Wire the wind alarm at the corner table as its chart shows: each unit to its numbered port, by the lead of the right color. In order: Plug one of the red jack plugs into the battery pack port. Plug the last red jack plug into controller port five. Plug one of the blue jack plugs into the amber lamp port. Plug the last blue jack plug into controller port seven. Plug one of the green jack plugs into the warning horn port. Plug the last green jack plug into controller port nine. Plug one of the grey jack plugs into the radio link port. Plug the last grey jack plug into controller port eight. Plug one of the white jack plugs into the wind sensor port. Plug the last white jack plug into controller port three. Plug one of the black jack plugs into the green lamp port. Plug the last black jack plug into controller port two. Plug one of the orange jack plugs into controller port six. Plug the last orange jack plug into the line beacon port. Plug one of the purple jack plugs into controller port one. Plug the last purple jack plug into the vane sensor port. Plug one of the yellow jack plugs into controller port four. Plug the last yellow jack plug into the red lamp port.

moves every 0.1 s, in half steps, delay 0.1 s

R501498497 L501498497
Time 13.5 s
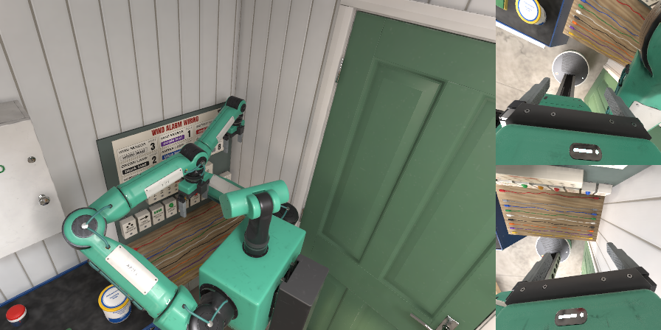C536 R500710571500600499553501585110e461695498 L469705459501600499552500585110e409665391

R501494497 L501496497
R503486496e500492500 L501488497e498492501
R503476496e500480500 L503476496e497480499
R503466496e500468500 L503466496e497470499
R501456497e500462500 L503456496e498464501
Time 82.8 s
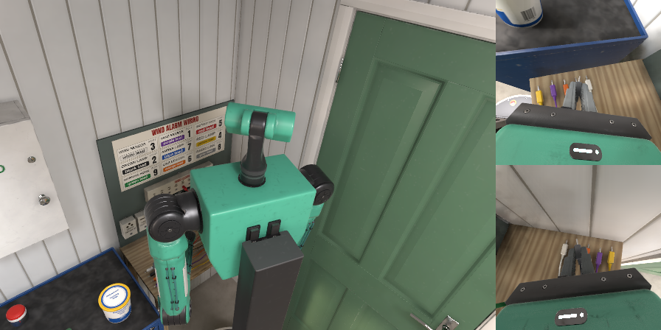C536 R531819576530574560590499456012e564768465 L422819475437574477464499593012e462768396

R489462492502476486500 L527406529510520506500e503498492
R479462503501472484500 L522404547512524507500e522498505
R468466513501470484500 L518404556513526509500e522500514
R463470520503470483500 L520406559513526509500e504504522
R462472523503470483500 L526408563513526509500e490506529
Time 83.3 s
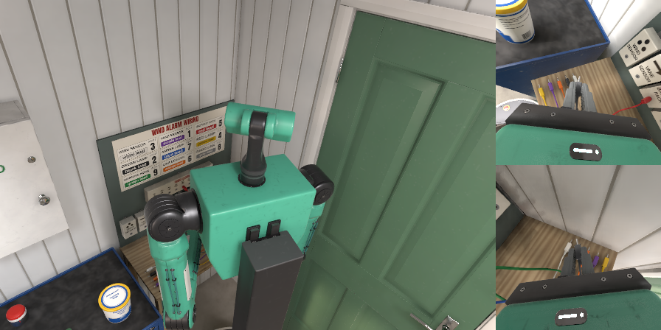C536 R527810576525570567596488476012e570769464 L429796483431572496482488598012e465767394

R460474523501470484500 L541422567511528508500e491506537
R460474523501470484500 L556438571511528508500e500504542
R460474523503468483500 L568450572510528506500e506502546
R461476521503468483500 L575454573507530505500e508502549
R463478524501470484500 L577456572507530505500e511500550
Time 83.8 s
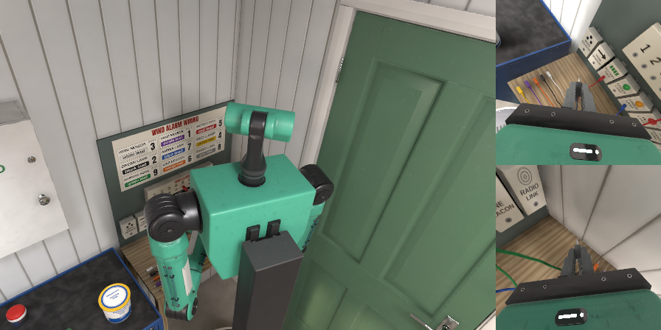C536 R516804582517565574596473502012e571768473 L441777502428567521508478597012e465768403

R462480527501470484500 L577458572506530504500e513498554
R465486532503470483500 L577460572503530501500e514496557
R469496537501470484500 L575460573502530499500e516496561
R477504540501470484500 L568466578501532497500
R482510542502468486500 L559474587499532498500e496490575
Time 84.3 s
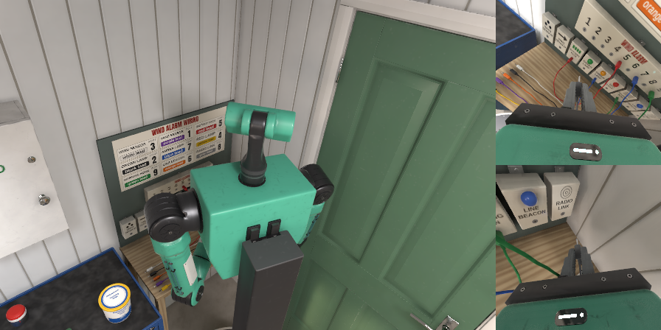C536 R507800591505562579586458527012e573765484 L461766522435564542535475591012e469768418

R486516540502468486500 L544490596498530496500e468488586
R490518538501470484500 L527502602497530495500e458484589
R491516533501472484500 L518510607496530491500e446480590
R492514530502474486500 L513512607497530490500e452474585
R493514523502480490500 L508516605497530490500e467474574
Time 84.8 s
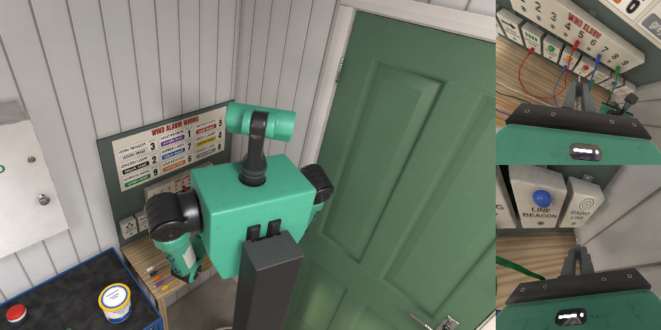C536 R503805602493561579568445548012e577761496 L473765548451567556557476578012e462764440

R495510522501486493500 L503520598497528488500e477474564
R495508518 L490524585497520490500
R496504515 L479528568499514494500
R496506511 L479526548
R497502508 L480518532
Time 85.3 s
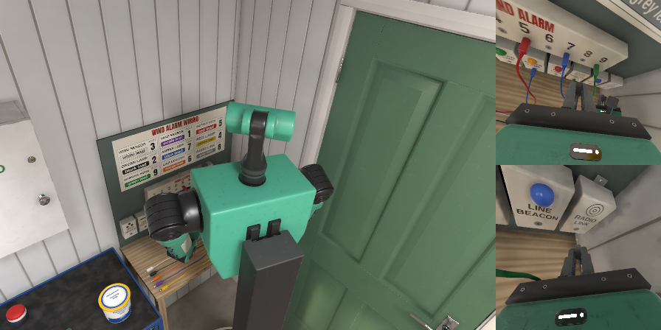C536 R502808608487561579559441555012e577759502 L472771573468571563570473566012e456758456

L489508514
R500498500
L498498496
hold
hold
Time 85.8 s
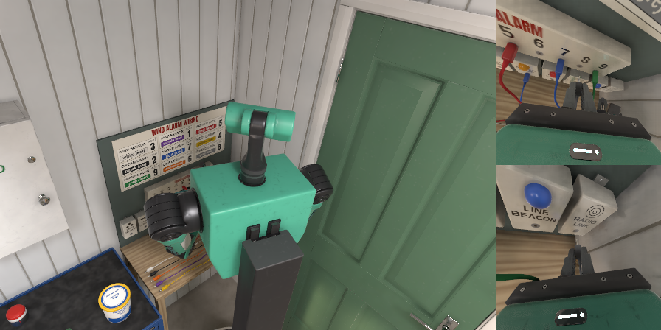C536 R501809610487560579560441555012e576758503 L470773578469571563571473565012e455756458

hold
R498498496
L496498497
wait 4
R497496499 L496498497
R495494503 L494496501
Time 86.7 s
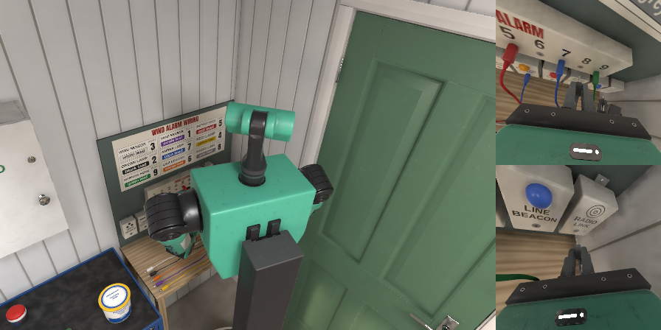C536 R501809609488561579560441555012e575758503 L469774578469571563571473565012e455756458

R493494503 L490494503
R492494506 L489496505
R492494506 L489496505
R492494506 L491496504
R494496505 L491496504
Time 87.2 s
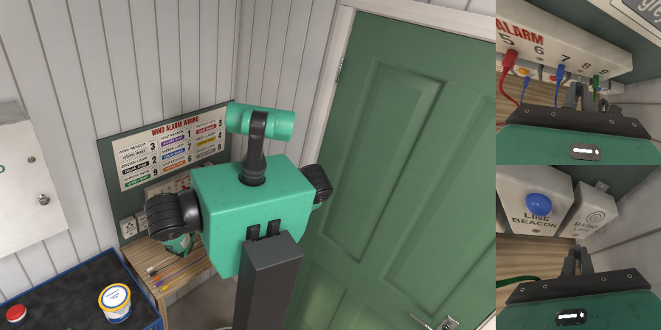C536 R500808611488561579560441555012e574758504 L467773579469571563571473565012e454755459

R494498505 L491498504
R491498504 L491498504
R489496505 L492498506
R492496506 L492498506
R490496507 L490496507
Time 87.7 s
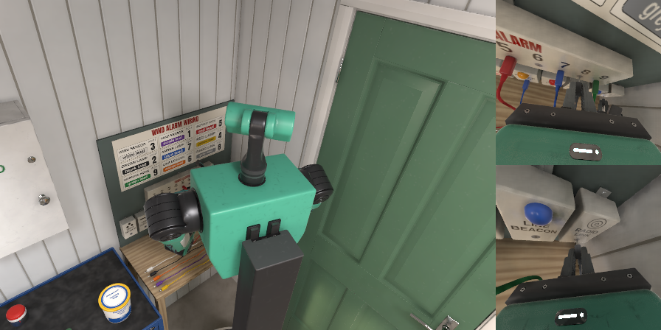C536 R498809613488561578560441555012e571757506 L465773581469571563571473565012e453755461

R489496510 L488496508
R487496511 L487496511
R487496511 L487496511
R486496513 L485496511
R485496514 L485496514503500501500
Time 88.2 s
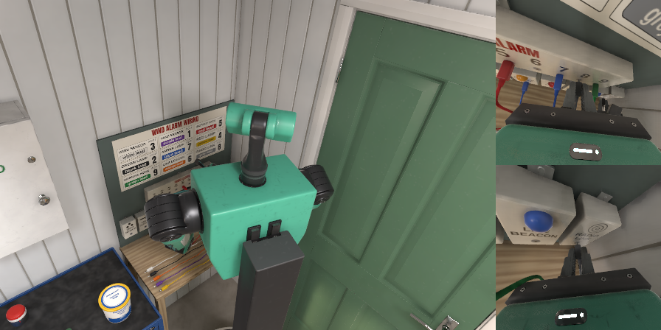C536 R497808614488561578560441555011e568756507 L464773583470572562571473565012e453754462

R482496518 L481496516
R482496518 L480496518
hold
hold
R489496510 L489496510
